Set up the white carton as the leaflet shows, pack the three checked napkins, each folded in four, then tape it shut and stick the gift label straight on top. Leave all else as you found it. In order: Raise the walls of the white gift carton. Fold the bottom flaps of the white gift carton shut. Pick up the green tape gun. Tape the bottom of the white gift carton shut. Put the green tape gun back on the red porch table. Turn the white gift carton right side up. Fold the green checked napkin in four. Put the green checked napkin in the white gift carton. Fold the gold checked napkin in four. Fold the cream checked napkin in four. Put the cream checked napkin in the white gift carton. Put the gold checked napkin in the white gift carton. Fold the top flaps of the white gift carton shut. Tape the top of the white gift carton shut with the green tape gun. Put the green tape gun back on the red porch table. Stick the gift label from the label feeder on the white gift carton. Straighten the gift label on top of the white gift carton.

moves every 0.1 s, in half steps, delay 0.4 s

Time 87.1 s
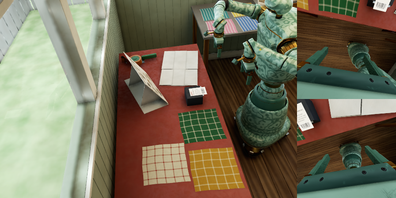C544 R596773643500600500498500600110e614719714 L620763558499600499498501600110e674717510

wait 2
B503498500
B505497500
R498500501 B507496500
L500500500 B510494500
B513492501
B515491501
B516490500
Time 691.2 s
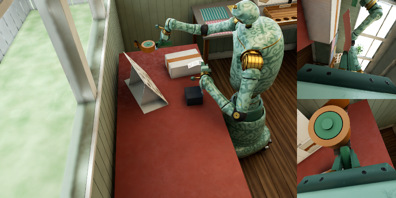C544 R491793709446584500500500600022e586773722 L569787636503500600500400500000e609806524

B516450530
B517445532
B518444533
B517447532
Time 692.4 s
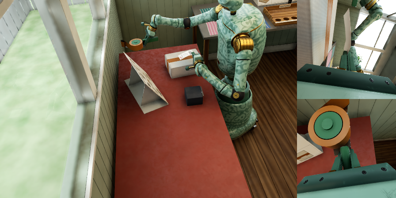C544 R463793725448585489480500598022e555773756 L555788669483501599500400500000e617806567

hold
hold
R499518498
R492540498
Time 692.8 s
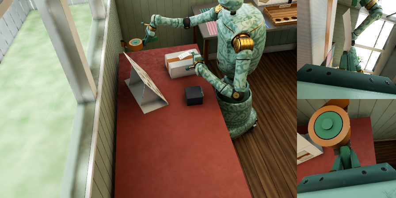C544 R463793725447584489480500598022e554773756 L555787669483500599500400500000e617806568

R488548497499502504500
R488544497
R492546498
R492546498
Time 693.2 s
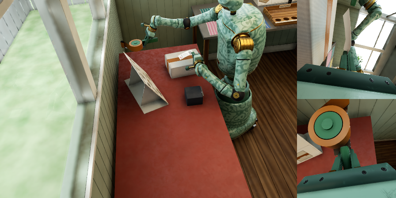C544 R463796725448584489480500598022e554773756 L555787668483500599500400500000e617806568

R493552496
R493554496
R495556496
R497556497
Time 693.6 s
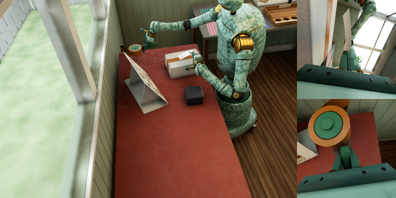C544 R460807724447584490481500598022e555777754 L555787668483500599500400500000e617806568

R497556497
R497552497
R499530498
hold
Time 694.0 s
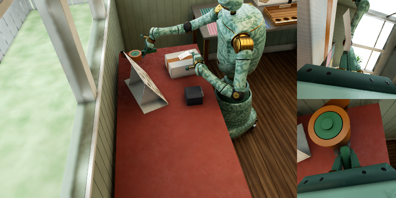C544 R459821723447584490481500598022e556780751 L555787668483500599500400500000e617806568

R500496500
hold
hold
hold
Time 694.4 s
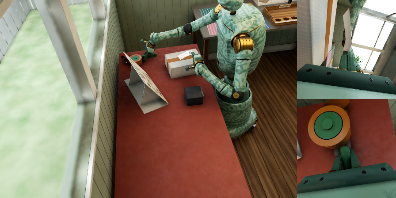C544 R458830723447584490481500598022e557782748 L555787668483500599500400500000e617806568

hold
R502494501
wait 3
R500498500
R500502500
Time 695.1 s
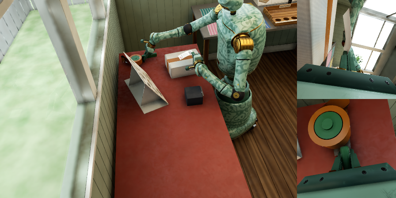C544 R458830723447584490481500598022e557782748 L555787668483500599500400500000e617806568

R500504500499502502500
R500506500
R500506500
R500506500
R500506500
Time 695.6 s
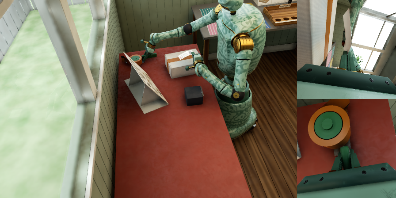C544 R458831723447584490481500598022e557782748 L555787668483500599500400500000e617806568

R502496501
hold
hold
hold
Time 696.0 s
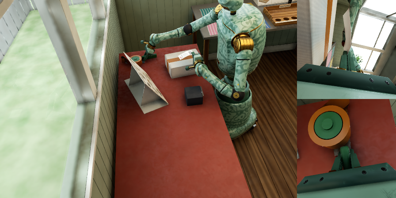C544 R458833723447584490481500598022e557782747 L555787668483500599500400500000e617806568

hold
hold
R500498500500500500510
hold
R500500500499500502516
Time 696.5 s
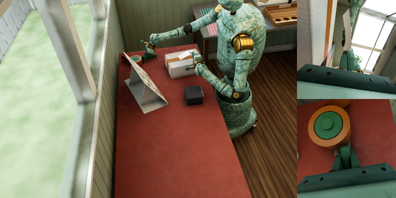C544 R458833723447584490481500598022e557782747 L555787668483500599500400500000e617806568

R500500500
hold
hold
R504492501
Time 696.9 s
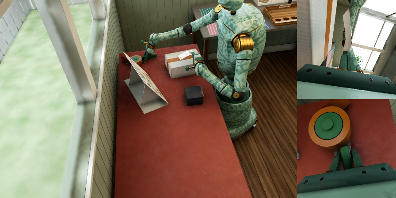C544 R458832723447584490481500598045e556782747 L555787668483500599500400500000e617806568

R510472503
R516456502500500500504
R516450502
R516450501502494499496
R518450495505482495500 L499502502
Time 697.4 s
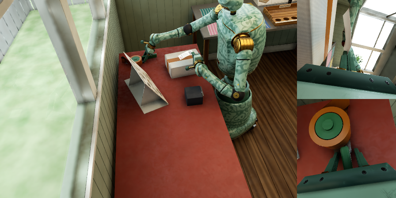C544 R458832723447584490481500598048e557783747 L555787668483500599500400500000e617806568

R520450489508470494494 L501504502
R520450489510466494500 L501504502
R520450489510468493496 L501504502
R520450489508468492500 L501506502
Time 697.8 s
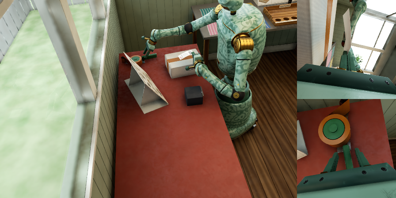C544 R461822723447584490480499598050e558783752 L555787668483500599500400500000e617806568

R521454485508466492497
R521460479510466493500 L499502502
R520470474510468493497 L499502502
R520474472508468492500 L500504500
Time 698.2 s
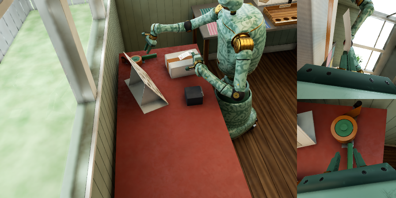C544 R465811721454587484458494590040e557779755 L555789669483500599500400500000e617807569

R520472472508466494497 L502504501
R520472472510468494500
R520472472510468493497 L501502502
R522474475508468492500
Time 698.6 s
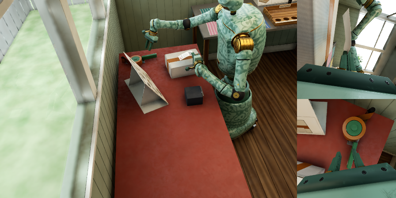C544 R470803717463591480436491576034e554774754 L555789669483500599500400500000e618807569

R522472475508468494497 L499502502
R522472475510468494500
R522474475510468493497 L502502501
R520472474508468492500 L502502501
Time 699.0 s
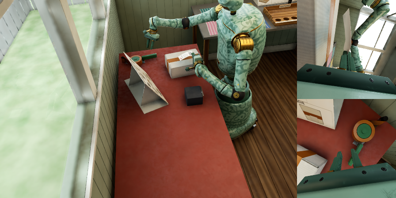C544 R474797711473594479419489557028e551769751 L555790670483500599500400500000e618807569

R519472476508470494497 L501502502
R521472477510470494500 L501502502
R521472477510468493497
R520472474510468493500 L500502500
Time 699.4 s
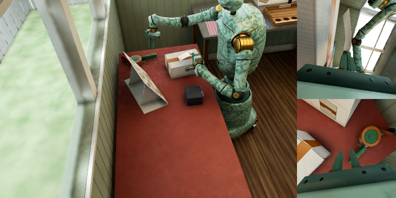C544 R478791705483596480407491534022e548764747 L555791670483500599500400500000e618807570

R516476480508474494500 L500502500500498500500
R509488490503486497500
R504496499
hold
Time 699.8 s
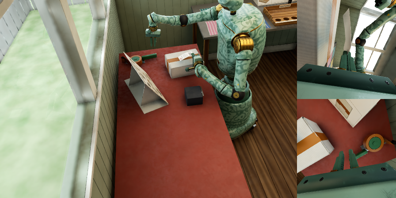C544 R483785700492598484401494510016e545757742 L555791670483500599500400500000e618808570

hold
hold
hold
R502500501
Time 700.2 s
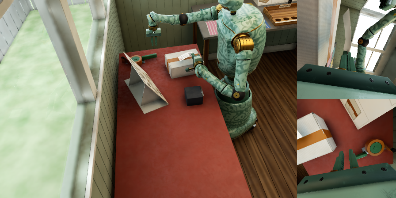C544 R485782697497599487400497497016e544754739 L555792670482500598500400500000e619808570

R502502499
hold
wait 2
R515504490502494499497 L501508502
R528512481504488499494 L499516504
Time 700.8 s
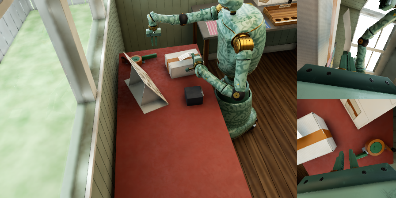C544 R485782697497599487400497498016e544754739 L555792670482500598500400500000e619808570

R533514478504486499500 L499518504
R534514476503488497500 L499518504499500502500
R534514476503488497500 L499518504
R533514478505488497500 L499518504
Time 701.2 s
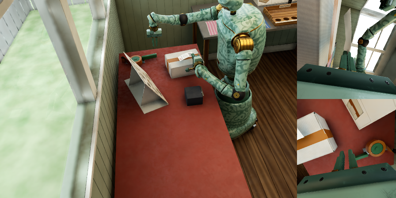C544 R487783695498599488400497495010e544755739 L555793671482500598500400500000e619808571

R528512481503492497500 L499512502
R523508484501496498497 L500508500
R518506486 L501506498
R518508488500500500495 L502506499
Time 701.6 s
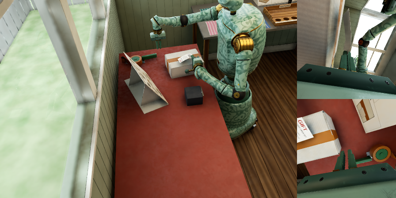C544 R494786690500600491401499485010e545758740 L554797671482500598501400500000e620809573

R518508486 L502506501
R518506486 L502506501
R518508486 L502506499
R518508486 L501506498
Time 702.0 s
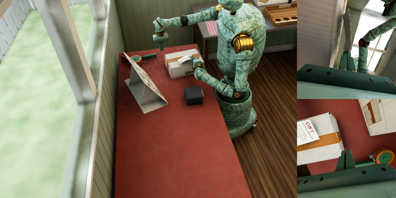C544 R499789687501600492402499482000e545759740 L554799671482500598500400500000e621810573

R518508486 L501508498
R518506486 L502506499
R518506486 L502506499
R520508487 L502506499
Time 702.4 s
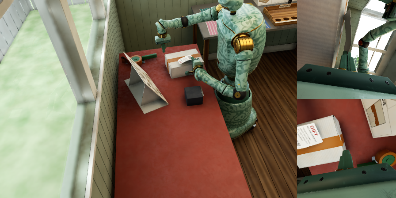C544 R503791684501600492402499482000e546761740 L555801671482500598501400500000e622810574

R518508486 L501506498
R518506486 L500504500
R518508486 L502504501
R518508488 L502506499
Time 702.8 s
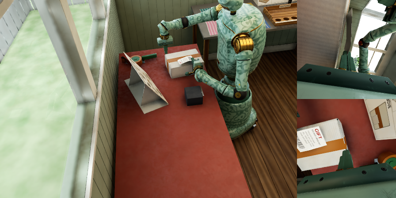C544 R507792681501600492402499482000e546762740 L555802671482500598501400500000e622810574

R512504493
R505500497
hold
hold
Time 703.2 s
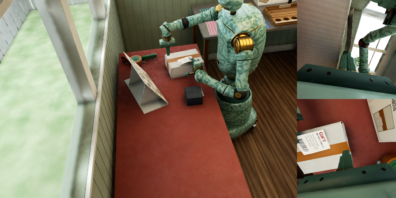C544 R511794678501600492402499482000e547763740 L555804671482500598500400500000e623810574

R521506491
R540514482
R547516480501500498500 L501498498502502501500
R547516480
R545516480 L501500498500500500500
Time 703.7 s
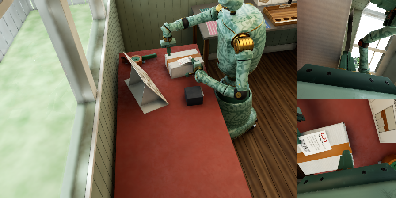C544 R512795677501600491402499482000e547764740 L555804671482500598500400500000e623811574

R543516481e505518495
R535516487e505520495
R523516492
R516516496
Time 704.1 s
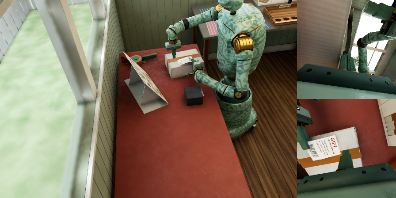C544 R523799672501600492402500482000e547766740 L555804670483499599501400499000e623811574

R516516496
R518516497 L502498499
R515516498
R509510498
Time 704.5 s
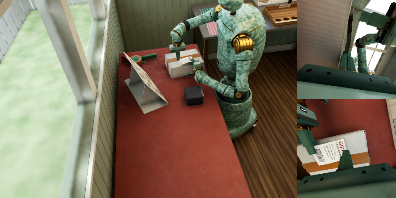C544 R529802669502600491402500482000e549770740 L555804670483500599500400500000e623811574

R504502499
hold
hold
R500500500500502500500
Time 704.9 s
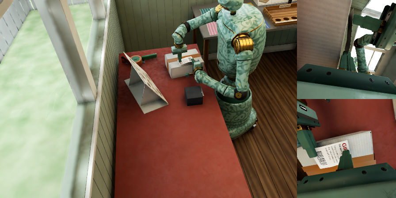C544 R532806669502600491402500482000e550773740 L555804670483500599500400500000e623811574

R500502500
R502504501
R502504501
R500504500
R500504500
